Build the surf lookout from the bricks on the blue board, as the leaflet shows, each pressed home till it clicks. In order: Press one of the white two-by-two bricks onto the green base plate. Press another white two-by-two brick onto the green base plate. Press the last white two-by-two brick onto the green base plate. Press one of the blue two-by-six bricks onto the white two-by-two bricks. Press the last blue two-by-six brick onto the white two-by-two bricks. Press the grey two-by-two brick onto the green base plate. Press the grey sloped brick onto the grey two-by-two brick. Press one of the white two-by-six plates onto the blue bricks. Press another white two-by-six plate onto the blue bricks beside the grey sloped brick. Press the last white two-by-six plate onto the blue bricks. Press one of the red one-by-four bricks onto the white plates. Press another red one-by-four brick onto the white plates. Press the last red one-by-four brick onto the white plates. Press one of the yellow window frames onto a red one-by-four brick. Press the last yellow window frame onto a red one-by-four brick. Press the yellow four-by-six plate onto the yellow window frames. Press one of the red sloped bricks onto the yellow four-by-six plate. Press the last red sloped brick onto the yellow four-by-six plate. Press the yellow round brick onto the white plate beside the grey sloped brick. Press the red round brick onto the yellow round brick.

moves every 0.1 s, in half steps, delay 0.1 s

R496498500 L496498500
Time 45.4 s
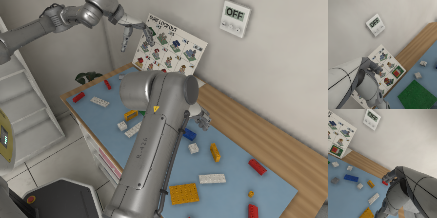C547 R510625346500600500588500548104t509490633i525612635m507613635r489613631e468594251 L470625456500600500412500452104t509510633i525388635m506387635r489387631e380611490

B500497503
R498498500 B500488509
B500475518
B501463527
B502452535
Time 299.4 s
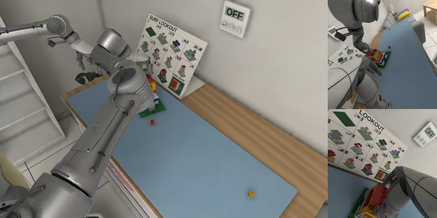C547 R472661453502600496593499537037t513514634i517588635m507547578r489543570e476601359 L411662465500600500405500530052t511496634i516403635m507453580r489457571e311612433

Rt502532493i502468493m500500497r500500497
Rt502532493m500500497r500500497
Rt502532493i503468493m500500497r500500497
Rt502532493m500500497r500501497
Rt502532493m500500497r500501497
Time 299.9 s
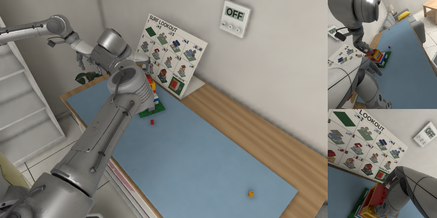C547 R472661453502600496593499538037t513514634i516588635m507547573r489544565e476601359 L411662465500600500405500530052t511496634i516403635m507453580r489457571e311612434

R500502496498500498500t502532493m500500497r500501497
R500510496496498494500t502532493m500500497
R500520498496498494500t502532493m500501497r500501498
R498530500498498496500t502531493
R498532500t502531493m500501499r500502499
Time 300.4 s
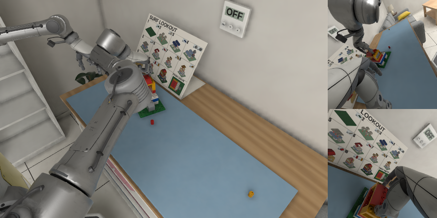C547 R472662453506600494592497538037t513514634i516587635m507548569r489545561e473602360 L411662464500600500405500530052t511496634i516403635m507453580r489457571e311612434

R498530500t503532494
Rt502532494
Rt502532494
Rt502532494
R498522498t501516498i502484498
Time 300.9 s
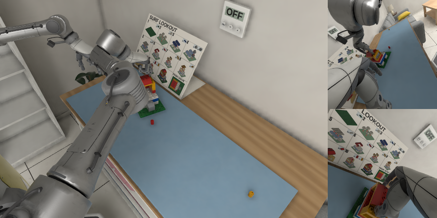C547 R472662453506600494592497539037t513514633i515587635m507548568r489547560e473602361 L411662464500600500405500530052t511496634i516403635m507453580r489457571e312612434

R500506496t500501500i500500501
R500498496t500499500i500501500
Rt500499500e496494502
Rt500499500i500501500
Ri500501500
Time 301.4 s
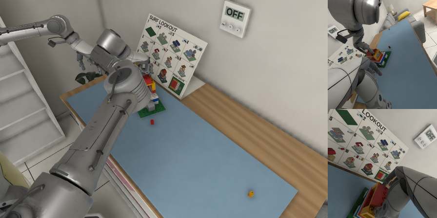C547 R472662453506600494592497539041t512511633i515589635m507548568r489547560e473601360 L411662465500600500405500530052t511496634i516403635m507453580r489457571e311612434

R500498494t499496500i500505500m500500501r500499501
Rt499493501i501508500m500499506r500498505
Rm500498508r500497507
Ri501503500m500499508r500498507
Rm500500506r500499506
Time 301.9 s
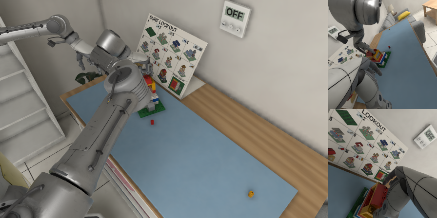C547 R472662453506600494592497539052t511504634i516598635m507546576r489544567e474601360 L411662465500600500405500530052t511496634i516403635m507453580r489457571e311611434

hold
R500496496
R500492496m500500501r500500501
R500492496t500502500i500496500
R500494496t501504500i500495500
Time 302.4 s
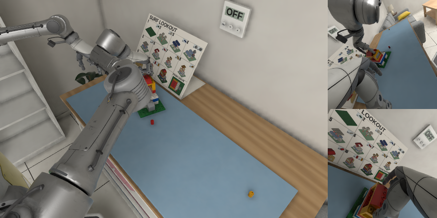C547 R472661453506600494592497539051t511504634i516596635m507547580r489543571e474600360 L411662465500600500405500530052t511496634i516403635m507453580r489457571e311611433

Ri500495500
Rt501504500i500495500
Rt501504500i500495500
Ri500495500
Rt501503500i500495500
Rt501503500i500501500
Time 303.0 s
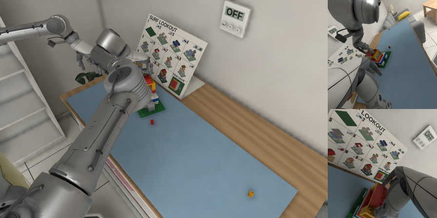C547 R472661453506600494592497539041t512511634i516589635m507547580r489543571e474600360 L411662465500600500405500530052t511496634i516403635m507453580r489457571e311611433

Rt500503500i500495500
Rt500515499i501483498m500500498r500500498
Rt502527496i503471494m500500496r500500497
Rt502531495i503469493r500500497
Rt502533494i503469493m500500497r500500497
Rt502533494i503469493m500500497r500500497
Rt502533494m500500497r500500497
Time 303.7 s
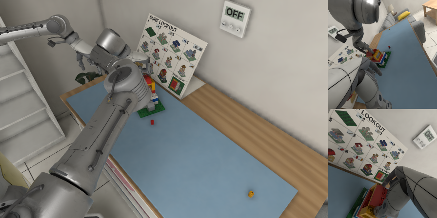C547 R472661453506600494592497539038t512512634i516585635m507547575r489544567e474600360 L411662465500600500405500530052t511496634i516403635m507453580r489457571e311611434

Rt502532494m500500497r500500497
Rt502532494m500500497r500501497
R500502496498500498500t502532494m500500497r500501497
R500512496496500496500t502532494m500500497
R500520498494498496500t502533494m500501498r500501498
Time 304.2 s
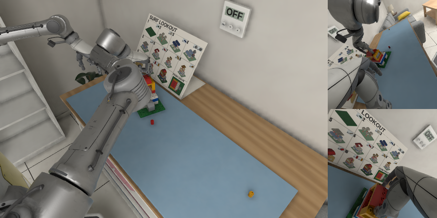C547 R472661453507600493592497539038t512512634i516585635m507547570r489545562e472601361 L411662465500600500405500530052t511496634i516403635m507453580r489457571e311611434

R498532500t502532494m500501498
R498536500500500498500t502532494m500501499r500501499
Rt502532494m500501499r500501499
Rt502532494i504468493
Rt503532494
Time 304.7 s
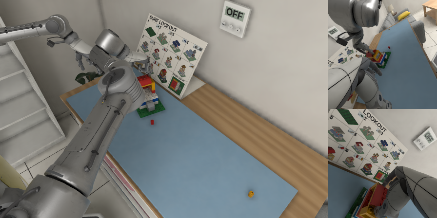C547 R472662453508599492592496539039t512512634i516585635m507548568r489546560e470602361 L411662464500600500405500530052t511496634i516403635m507453580r489457571e312612434

Rt502532495
R498524498500500498500t501517499i501484498
R500508496t500501500i499500500
R500498496t500499500
Ri500501500
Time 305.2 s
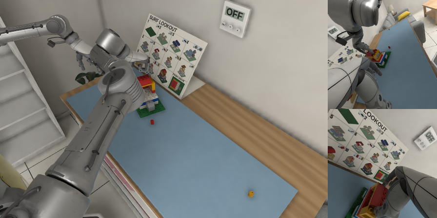C547 R472662453508599491592497539041t512510633i516586635m507549568r489546560e471602361 L411663465500600500405500530052t511496634i516403635m507453580r489457571e312612434

Rt500501500
R499496492t500501500i501501500
Rt500496500i501505500m500500501r500500501
Rt499492500i501511500m500499506r500498505
Rt499493500m500498508r500499506
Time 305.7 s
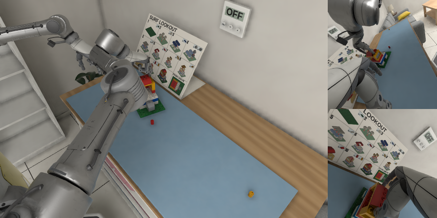C547 R472662453509599491592495539046t512507633i516590635m507549568r489546561e471601361 L411662465500600500405500530052t511496634i516403635m507453580r489457571e311611434

Rt500498500i500505500m500498508r500499506
Rm500500506r500499506
Rt500502500
R500492496m500501503r500499503
R500478496502498502500
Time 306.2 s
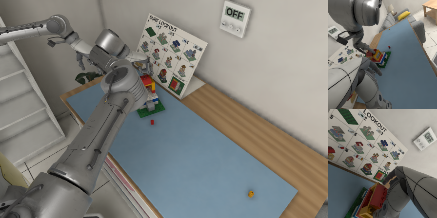C547 R472662453509599491592495539052t511504633i517598635m507547579r489544570e471601361 L411662465500600500405500530052t511496634i516403635m507453580r489457571e311611433

R500468494506498506500r500500501
R502468494509496509500
R502474494509496511500t501505500i500496500e527482486
R500480494509496511500t501508500i499492500
R500486494507496509500t502511500i500490500
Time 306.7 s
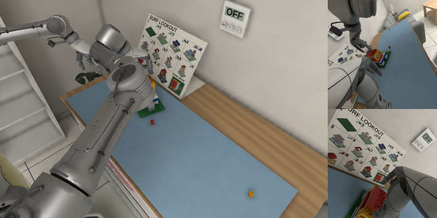C547 R472655453503600497591499541048t511507633i516595635m507547580r489544571e479596358 L411662465500600500405500530052t511496634i516403635m507453580r489457571e311612434

Rt502511501i500489500
Rt502511501i500489500
Rt501509500i500489500
Rt501507500i500489500
Rt501506500i500489500
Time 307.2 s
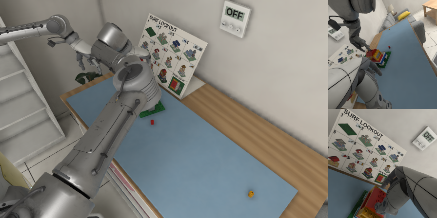C547 R472654453500600500590500543024t514523634i516578635m507547580r489544571e481596357 L411662465500600500405500530052t511496634i516403635m507453580r489457571e311612434

Rt501508500i500489500
Rt502509500i501489500
Rt502510500i501495500
Rt502509500i501495500
Rt500504499i501493498m500500499
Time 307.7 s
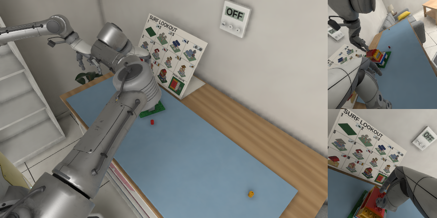C547 R472654453500600500590500543004t516535634i517564636m507547580r489544571e481596357 L411662465500600500405500530052t511496634i516403635m507453580r489457571e311612434

Rt501513495i503482494m500500497r500500497
Rt500501500i500499500m499500500r500500501
Ri499502502r500500501
Rt500499502i499502502m500500502
Rt500502501i500498501
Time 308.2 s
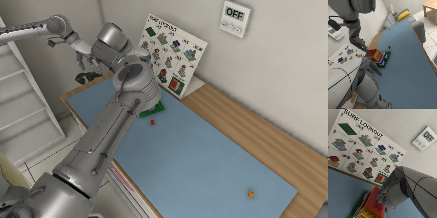C547 R472654453500600500590500543000t517540634i518558635m506547580r489544571e481596357 L411662465500600500405500530052t511496634i516403635m507453580r489457571e311612434

Rt500504500i500497500
Rt501505500
Rt500506498i501493498m500500499
Rt502514495i503484494m500500497r500500497
Rt503525489i505474488m500500496
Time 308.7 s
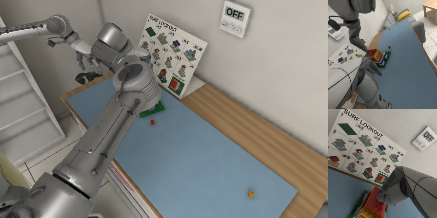C547 R472654453500600500590500543000t517543634i518555636m507547580r489544571e481596357 L411662465500600500405500530052t511496634i516403635m507453580r489457571e311612434

Rt504531486i506469484r500500497
Rt504530486m500500497r500500497
Rt503528487i505473486m500500497r500500497
Rt502517494i503485494m500500497r500500497
R498506496t502520492i503482492m500500497r500501497
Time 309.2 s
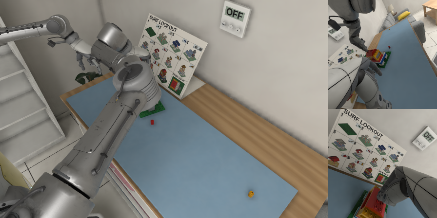C547 R472654453500600500590500543000t517544634i519554635m507547574r489544566e481596357 L411662465500600500405500530052t511496634i516403635m507453580r489457571e311612434

R498514496t503523491i503478490m500500497
R498516496t502521492i500480491r500501498
R500510496t503525489i504476488m500500498r500501498
R500512496t501511497i501491497m500501500r500501500
R500516496t502517494i503484494m500500501r500500501
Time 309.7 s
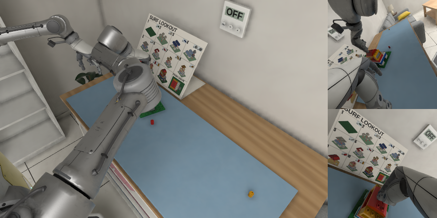C547 R472657453500600500590500543000t517544634i518554635m507548570r489545562e481598357 L411662465500600500405500530052t511496634i516403635m507453580r489457571e311612434

R500524496t504530486i506471485m500500501r500500501
R500532496t503526489i505474488m500500499r500500499
R502534498t503526488i505474487
Rt503525489
Rt503527488i505472486m500500499
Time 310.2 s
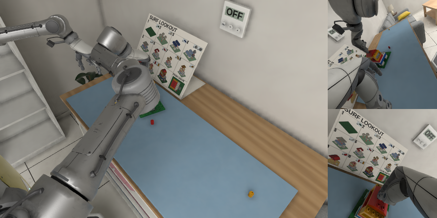C547 R471657453500600500590500543000t518546634i518555636m507548570r489545562e480599357 L411662464500600500405500530052t511496634i516403635m507453580r489457571e312612434

Rt503530485i506468483m500500499r500501499
R504530496t504529486m500500499
R502518496t502522490i504476488m500500501r500500501
R500500496t500506497i501492496m500499506r500498505
R500482494t499494500i499508500m500501508r500497508
R503464490t499498501i499502500m500500507r500498507
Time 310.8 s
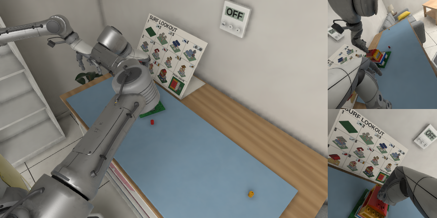C547 R472657453500600499590501543000t518545634i518556635m507547573r489545565e481598357 L411663465500600500405500530052t511496634i516403635m507453580r489457571e312612434

R514460473t499496501i499504501m500500506r500499505e523472486
R532472452t499494500i499505500e550474470
R555486432t499491500i499509500e576480453
R570494417t498489500i499511500e591486438
R575496409498498502500t498491500i499510500e593490431
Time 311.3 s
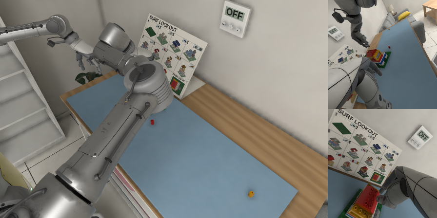C547 R480651443500600501590499543005t516536634i517566636m507547581r489543571e496591347 L411662465500600500405500530052t511496634i516403635m507453580r489457571e311612434

R575498407e588490424
R575496407498498500500
R575498407i500501500
R575500407
R577502407498498502500e563496410
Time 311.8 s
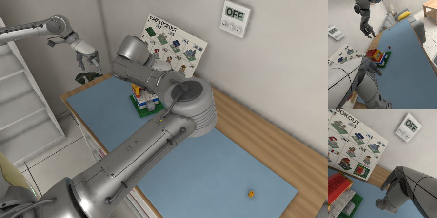C547 R499651420501600501590499544016t515528634i516573636m507548581r489543571e518589325 L411662465500600500405500530052t511496634i516403635m507453580r489457571e311611433

R577504405e557494406
R575504405e551498403
R575506407e545504403
R575510409498498500500e539506403
R575514409e533506400
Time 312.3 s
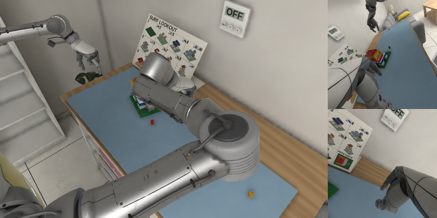C547 R518652396500600500589500545016t515528634i516573636m507548581r489543571e531588299 L411662465500600500405500530052t511496634i516403635m507453580r489457571e311612433

R573518409500498500500e527508400
R573520409e521510399
R573522409e515510401
R573528409498498500500e509512404
R571530411e505514408
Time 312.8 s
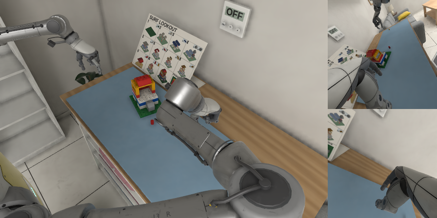C547 R537657373500600500588500547016t515528634i516573636m507548581r489543571e536590272 L411662465500600500405500530052t511496634i516403635m507453580r489457571e311612433

R570532413e498510414 Le506510500
R570534413
R570538413500498500500
R568540415
R568544415
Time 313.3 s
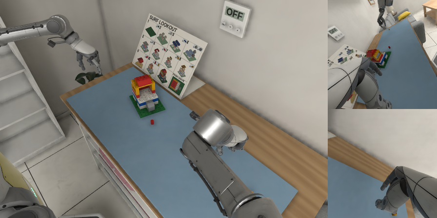C547 R555667351500600499587500549016t515528634i516573636m507548581r489543571e534593249 L411662465500600500405500530052t511496634i516403635m507453580r489457571e311612434

R566544417502500500500e486506441
R564544420
R558542426500498500500
R544536441
R531524460
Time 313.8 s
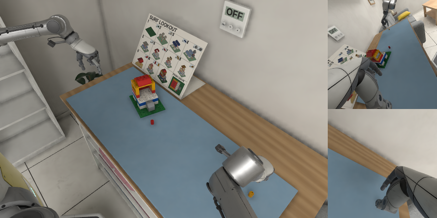C547 R571678331500600499587501550016t515528634i516573636m507548581r489543571e531595236 L411662464500600500405500530052t511496634i516403635m507453580r489457571e311612434

R516512479
hold
hold
hold
hold
R498498500
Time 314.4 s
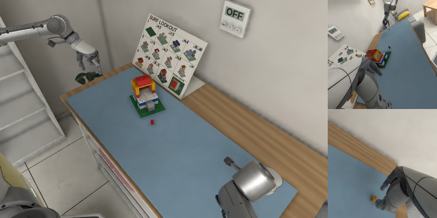C547 R574681327500600500587500549016t515528634i516573636m507548581r489543571e530595235 L411662464500600500405500530052t511496634i516403635m507453580r489457571e311612434

R496498502
R496498504
hold
hold
hold
R498518498
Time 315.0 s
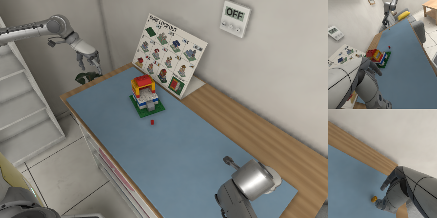C547 R574681328500600500587500549016t515528634i516573636m507548581r489543571e530595235 L411662464500600500405500530052t511496634i516403635m507453580r489457571e311612434

R498538498502500500500t500502500i500498500
R498546498t501505500i500495500
R500538496t501505500i500495500
R498522498t501504500i500494500
Rt501504500i501495500
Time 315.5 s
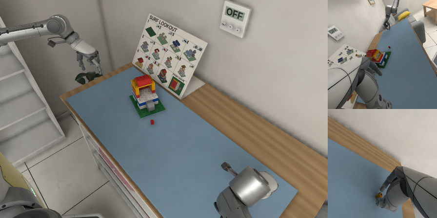C547 R574690328500600500587500550008t516533634i516568636m507547581r489543571e531600237 L411662464500600500405500530052t511496634i516403635m507453580r489457571e311612434

Rt500502499i500497499
Rt501510497i502489496m500500497r500501498
R500498498t500501499i500497499m500499500r500501500
Rt501512496i502488496m500499498r500500499
Rt502523492i504477491m500500496r500500497
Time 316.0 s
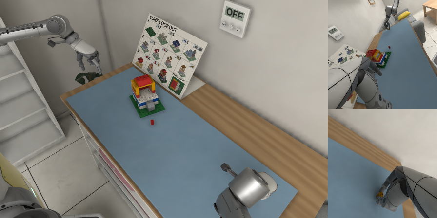C547 R574690328500600500587500549003t516536633i517564635m507547580r489544571e531600237 L411662464500600500405500530052t511496634i516403635m507453580r489457571e311612434

R498494498t503529488i505472487m500500496
R496478500t503529488m500500497r500500497
R492462505t503528488m500500497r500500497e498478502
R474458524500504500500t503528488m500500497r500500497
R455464543500508500500t503528488m500500497r500500497
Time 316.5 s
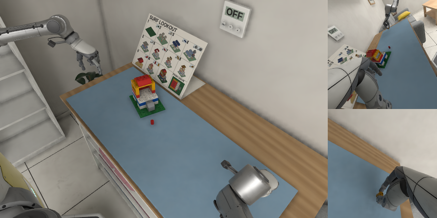C547 R572684330500600501587500548001t516537633i519563635m507547573r489544565e531597237 L411662464500600500405500530052t511496634i516403635m507453580r489457571e311612434

R435468563500510500500t503528488m500500497r500501497
R424470575498512500500t503528488m500500497r500501497
R420470580498514500500t503528488m500500497e522506582
R418470580500514500500t503528488m500501497r500501498e520504588
R418470580500514500500t503528488e515500599
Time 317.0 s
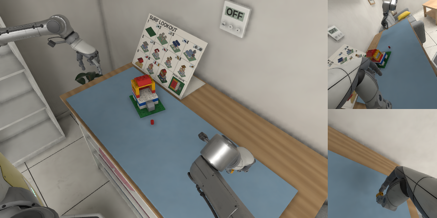C547 R554677349500600501592500538001t516538633i519563635m507548569r489545561e536598252 L411662465500600500405500530052t511496634i516403635m507453580r489457571e311612434

R418472578498514500500t503528488m500501499r499502499
R418472580498512500500t504528488
R418472582500512500500t504528488
R418478580500514500500t504528488e493502618
R418480580500514500500t504528488e485498621
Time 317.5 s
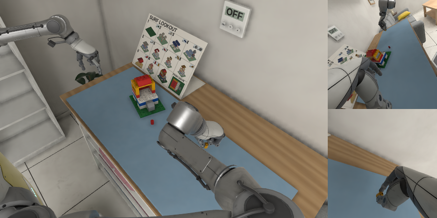C547 R533670370500600500596500527002t516538633i519563635m507548568r488547560e537599279 L411662465500600500405500530052t511496634i516403635m507453580r489457571e311612434

R416482580500514500500t504528488e477500623
R416484580500514500500t504528488e469508622
R416488580500514500500t504528488e461506620
R418494580500514500500t504528488e453508617
R418498580500512500500t504528488e446514614
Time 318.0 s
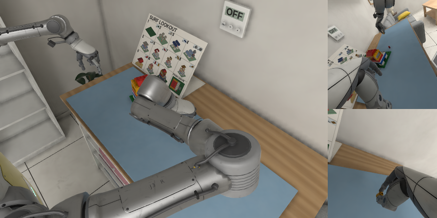C547 R512667391500600500599500514002t516538633i519563635m507548568r488547560e528599310 L411663465500600500405500530052t511496634i516403635m507453580r489457571e311612434

R418498580500512500500t504528488e438510610
R418502578500514500500t504528488e430506605
R418504578500514500500t504528488e418492604
R418504580500514500500t504528488e408490602
R418504580502514500500t505528488e405506593
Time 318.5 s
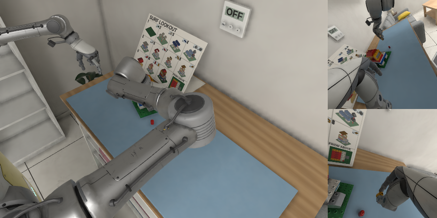C547 R490668413500600499600500501002t516537633i519563635m507548568r488547560e509599337 L411662465500600500405500530052t511496634i516403635m507453580r489457571e311612433

R418504578502514500500t505528488e404518581
R422506575502512500500e396520579
R431508563502510500500e401502563
R446512548502508500500e414498548
R472520528
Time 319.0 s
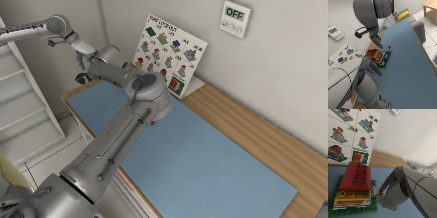C547 R472671431500600499600500491002t516537633i519563635m507548568r488547560e485601355 L411663465500600500405500530052t511496634i516403635m507453580r489457571e311612434

R491526509
R502522498
R502508496502500500500
hold
hold
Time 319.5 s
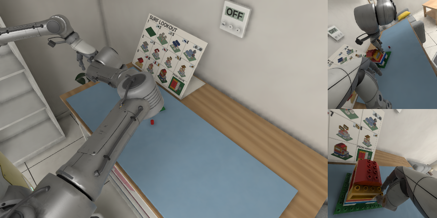C547 R470675433500600499599500490002t516537633i519563635m507548568r488547560e482603357 L411662465500600500405500530052t511496634i516403635m507453580r489457571e311612434

hold
hold
R502498494
hold
hold
hold
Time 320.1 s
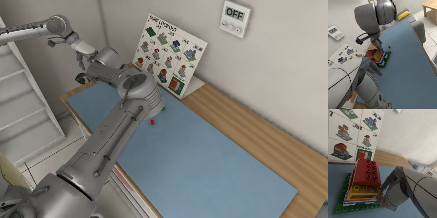C547 R471675433500600500599500490002t516537633i519563635m507548568r488547560e483603356 L411662465500600500405500530052t511496634i516403635m507453580r489457571e311612433

R498500496498500498500
R498504498494500496500
R498506498
R500506498
R502504498
